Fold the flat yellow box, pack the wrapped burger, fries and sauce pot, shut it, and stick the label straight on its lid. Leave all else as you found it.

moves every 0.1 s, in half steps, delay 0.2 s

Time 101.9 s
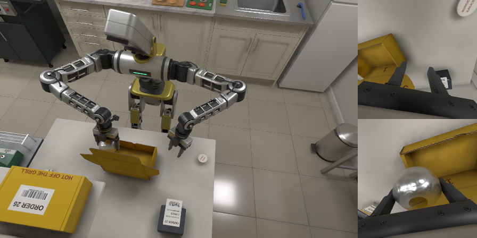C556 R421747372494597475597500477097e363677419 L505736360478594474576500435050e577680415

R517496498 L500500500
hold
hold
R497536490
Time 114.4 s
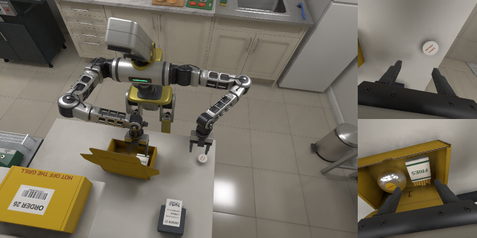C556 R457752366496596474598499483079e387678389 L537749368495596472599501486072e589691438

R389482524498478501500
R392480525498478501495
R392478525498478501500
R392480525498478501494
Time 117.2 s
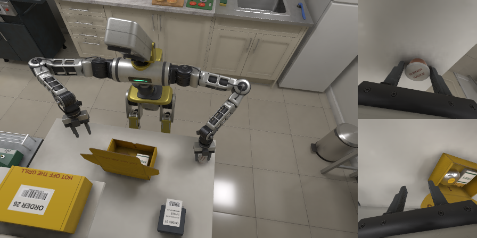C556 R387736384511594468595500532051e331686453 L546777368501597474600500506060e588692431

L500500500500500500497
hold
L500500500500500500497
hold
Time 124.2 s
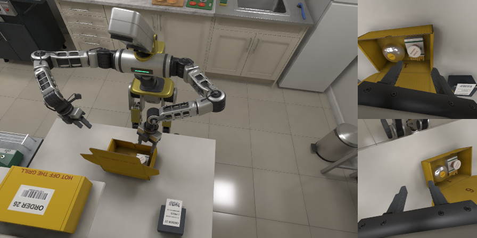C556 R391726389536593495589464473051e337678457 L469738367474593474582507443067e550678398

R521468456534540470500 L563466451489562514500e549526536
R520468454532540471500 L565466450489562514500e533522526
R518468455532542471500 L563468451489560514493
R518468455532542471500 L547474446487560515500
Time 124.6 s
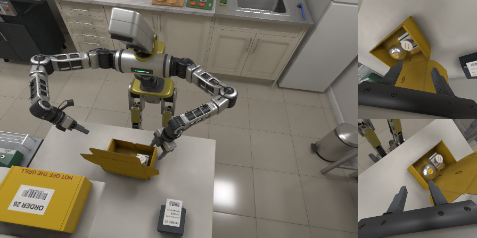C556 R396719379556582503565458437051e341676447 L483729356453587484547509412067e566682408

R517466454532540471500 L528480439487560515484
R514472457528534475500 L510490439490554512500
R513476462523530479500e509518482 L496496442492544511500
R513476467523530479500e505528484 L488498448491538509500
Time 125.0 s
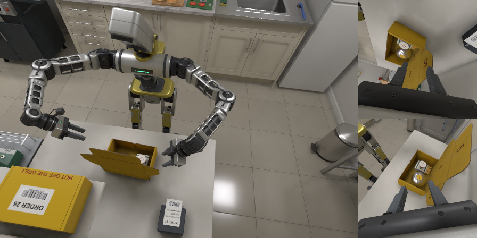C556 R400711369574567501532466412051e345677440 L492724344440580502503505400045e564687406

R514472460526534476500e506530486 L491500469494522505500
R514468453529538472500e508536480
R516464452532540471500e507538487 L503500496
R514468453530538471500e507534487
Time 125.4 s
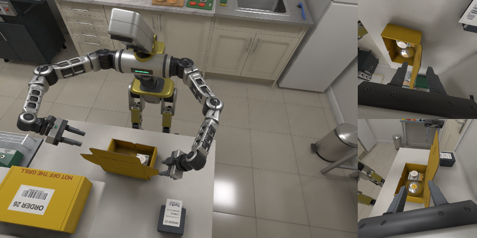C556 R402706360584553493504481402051e346682436 L490724335437576513480500402045e548688396

R507482470518524482500e503522496
R502494490506508495500e500508500
R500498500
R500500500500500500500
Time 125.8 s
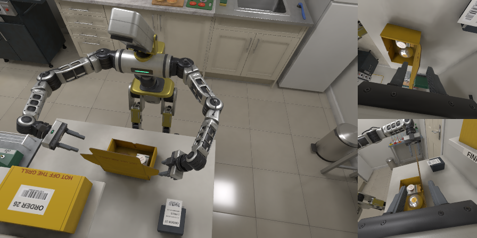C556 R405700352590541482480500402051e348689433 L490723335437577512481500402045e548688396

R504502498 L498504501
R523510497e505514493 L482522504e501502502
R544520494e512520488 L468540507e496518497
R553524489 L461548506e491526496
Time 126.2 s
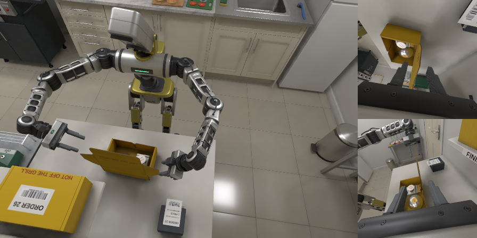C556 R405700352590540482480500402051e348689433 L490724335437577512481500402045e548688396

R550522489 L461548506
R537518493 L472534507
R521510496 L486520503
R511504499 L494508501
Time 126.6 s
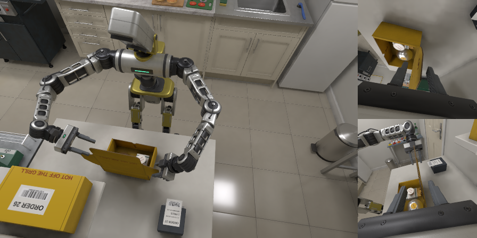C556 R416705350590541482480500402051e351693430 L481735337437577513481500402045e547692395

hold
hold
R498500501500500500460 L500500500500500500460
R498500501500500500460 L500500500500500500460
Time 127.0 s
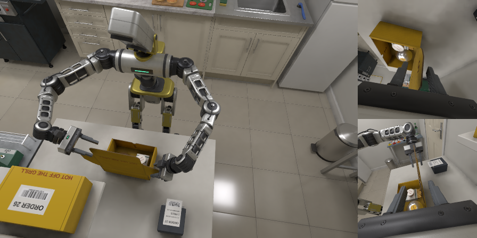C556 R418706349590541482480500402051e352693429 L480736337437577512481500402045e546694395

R500500500500500500460 L500500500500500500470
R500500500500500500486
hold
hold
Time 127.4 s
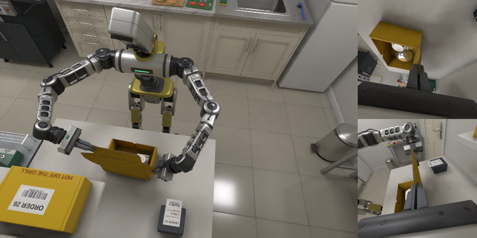C556 R418706349590541482480500402002e352694429 L480736337437577512481500402002e546694395

R503500510476500505500
R504502521449500510500
R504506522441500511500
R504508521441500511500
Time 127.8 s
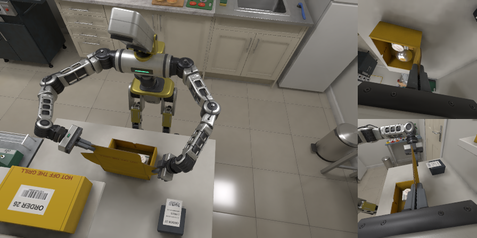C556 R418706350589540479480492402002e350694431 L480736337437577512481500402002e546694395

R504512521439500512500
R503514519439500512500
R504516516441500511500e480520541
R503518514441500511500
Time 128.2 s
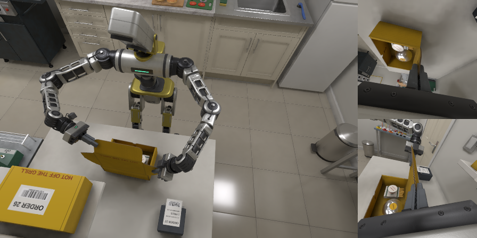C556 R419708356585533459483443419002e343699442 L480736337437577512481499402002e546694395

R502520513441500511500
R501522511441500511500
R502522508441500511500
R501524506439500512500
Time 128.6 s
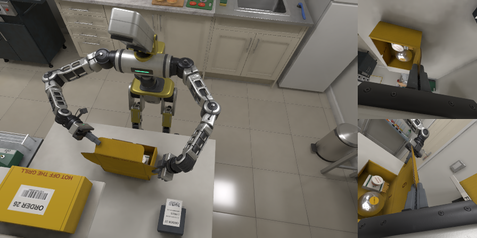C556 R420712359583519447490413453002e340705450 L480736337437577512481499402002e546694395

R502524504439500512500
R503524501441500511500
R503524496441500511500
R502524495439500512500
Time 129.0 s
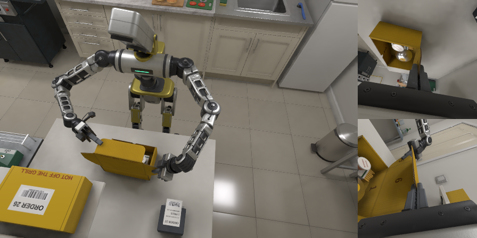C556 R420717361582501442499400496002e342720456 L480736337437577512481499402002e546694395

R501522493439500512500e562576503
R500520491445500510500e558560496
R502512495465500506500
hold
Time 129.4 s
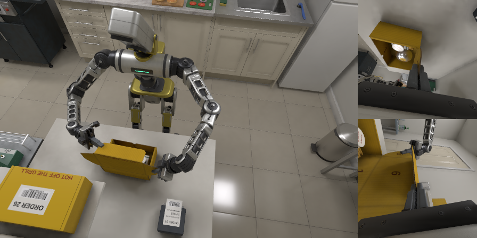C556 R420722360582484446508409540002e354739459 L480736337437577512481499402002e546694395

hold
R502500499498500501500
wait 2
R502498499500500500540
R502498499498500501540
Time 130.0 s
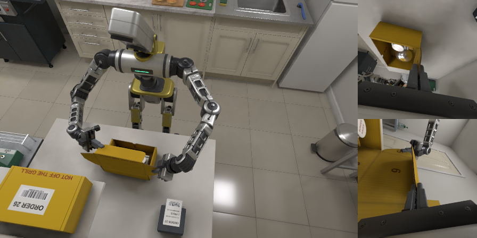C556 R420723359583480448510413549002e359743458 L480736337437577512481499402002e546694395

R502500499498500501534
hold
hold
R500502500
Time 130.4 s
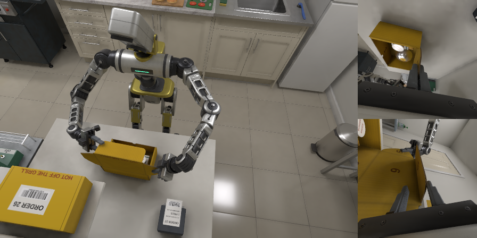C556 R420723359583480448510414549042e359743458 L480736337437577512481499402002e546694395

R494502505503500501500
R463496525519496506500
R433488545529490514500
R428488540508478534500
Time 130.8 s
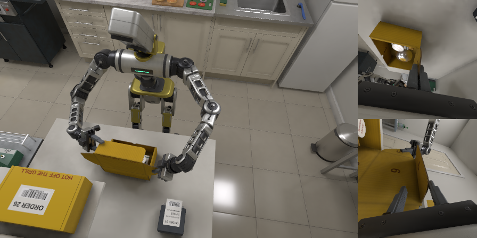C556 R420723359583480448510413549051e359743458 L480736337437577512481499402002e546694395

R440490523476466554500
R447494511461460562500
R449498505458458563500e493448441
R454502494458458563500e501446435
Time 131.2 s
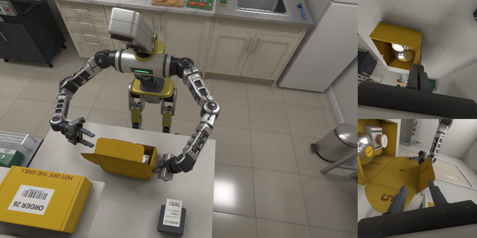C556 R407721367590501457522413544051e346729460 L480736337437577512481500402002e546694395

R462504483458460563497
R471508470457460562500
R479512457457460562500
R491520451460462560500
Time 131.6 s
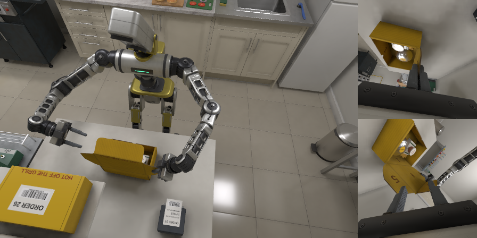C556 R396721366589541482538453580048e346718446 L480736337437577512481500402002e546694395

R503530452464466554500
R529550463477478534500
R547564479491492513497
R539550489497500504500
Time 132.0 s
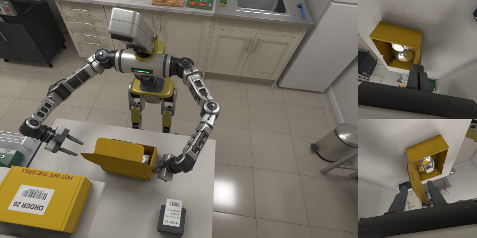C556 R393725357570570488526490596048e353709431 L480736337437577512481500402002e546694395

R520524495498502501460
R506508499500500500460
R503502501500500500485
hold
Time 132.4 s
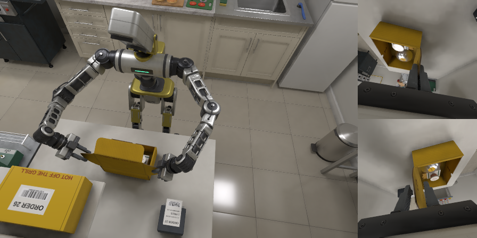C556 R400736353563577487520500598015e357713429 L480736337437577512481500402002e546694395

hold
hold
R504502507502522499500 L500500509500478500500
R505502515500544500500e459512552 L502500517500456500500
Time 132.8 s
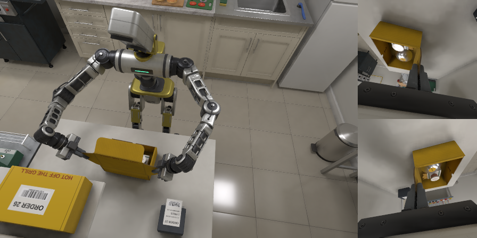C556 R401736353563577487520501598002e356713429 L480736337437577512481500402002e546694395

R508502521500552500500 L500500522500450500500
R510502520502552499500 L496500520502450499500e553480534
R511502517502552499500 L495500518502448499500e544474530
R512502516502552499500 L495500521502448499500e529472523
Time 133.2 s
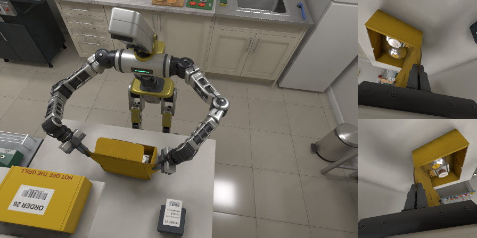C556 R402736356557577471545501589002e350715438 L480736340436576495507499400002e558693401

R514502515502552499500 L492500520502448499500
R515502513502550499500 L489500519502448499500
R516502510503550501500 L488500517504450498500
R518502509503552501500 L486500516504450498500
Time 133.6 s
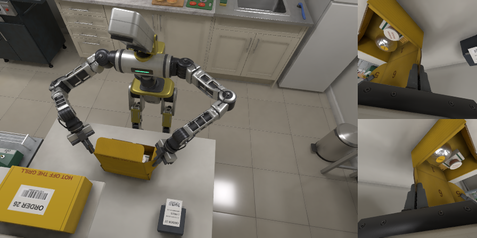C556 R405736360539576448579501561002e345716445 L479736345444576467550499413002e566687407

R519502506502552499500 L484502512502448499500
R518502505502550499500 L482502513502448499500
R519502502502550499500 L480502510504450498500
R519502502502552499500 L481500507502450499500
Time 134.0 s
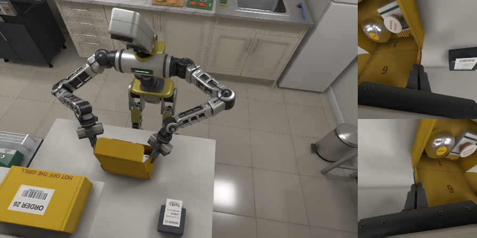C556 R409736362516576437597500525002e348718442 L476736348461576448580500440002e564683406

R518502500500550500500 L481500507502450499500
R516504501496546500500 L483504506498454501500e441494467
R512514512477528503500 L493514517479472504500
R506524526459510507500 L503524528461490506500
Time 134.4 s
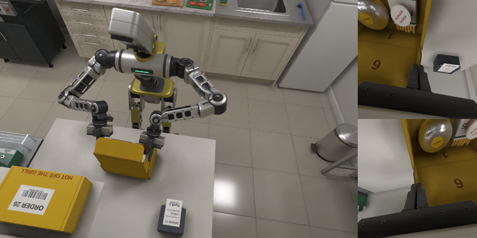C556 R413736362491576435599500487002e359722431 L472736350483576437597500474002e553683399

R505530533453502508500 L508530534454498507500
R503532530452500511500 L507532528453500508500
R502534526452498511500e486532549 L507536523453500508500e490564498
R500536522453498512500e489528546 L506538521454502507500e484564499
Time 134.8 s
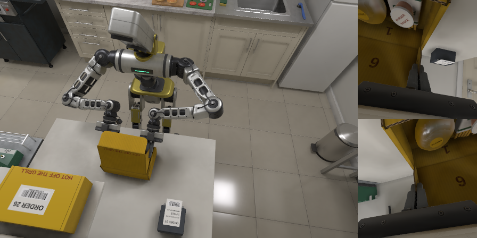C556 R415741368482551416598499479002e360729436 L472741356484551415598500482002e550690397

R500538518452500511500e500532540 L505540520453500508500e477570503
R501536515455502509500e509532531 L504538516455500509500e477576507
R503520510474502506500 L503524510474500506500e489552510
L502508504
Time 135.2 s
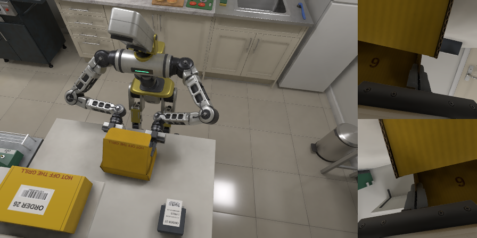C556 R416748372481519404598499481002e357736447 L473748360481518404598500480002e546705397

R499498498500500500500
R499498498
hold
hold
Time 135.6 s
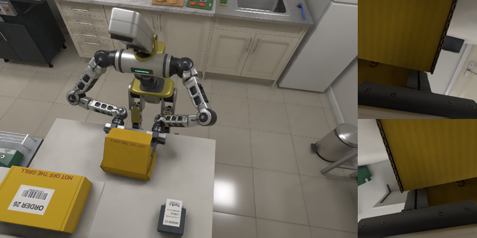C556 R416751373481507402598500481002e358738449 L474751362481507402598500480002e545712398

hold
hold
R501496497
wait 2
L498502501
hold
L498502501500500500538
hold
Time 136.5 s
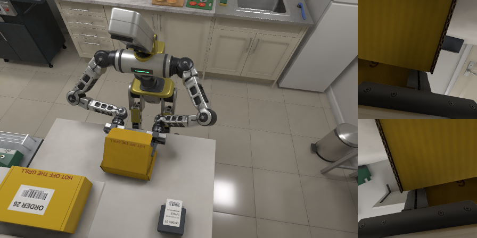C556 R416751373481507402598500481002e359738448 L474750362481507402598500481002e545712398

hold
hold
L506498526e515518513
L517494574e534552537
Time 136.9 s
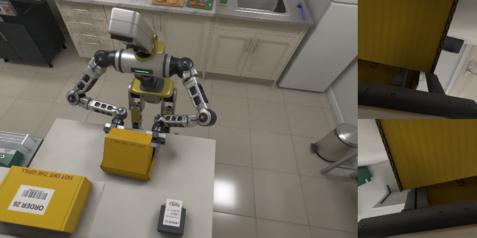C556 R416751373481508402598499481002e358738448 L473751362481507402598500481040e545712398

L537488580498492501494e542564553
L563486533494478501500e546548553
L562462494485476501466e541530547
L532418480474482502500e529524535
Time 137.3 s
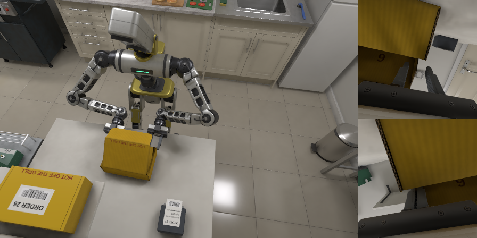C556 R416751373481508402598499481002e358738448 L478750374483507402599500483034e551721405

L507390479465490502500e514518524
L496382482462496501500e508508512
L479396488471502501500e494502496
L448422494487510500500e471500477
